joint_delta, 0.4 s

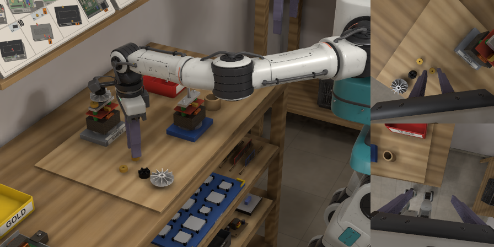R joints 107 43 -83 120 -70 100 -101, 355 -153 205, 0 0 -100, 0 -100 0, 128. L joints 93 53 -102 67 96 -82 59, 547 426 46, 0 0 -100, 71 -70 0, 34. Torso joints 362. Base. Camera -198 1517 955, 40 -74 -54, -89 -46 -3

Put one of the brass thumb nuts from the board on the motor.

L475497501496495523500500 B500500500
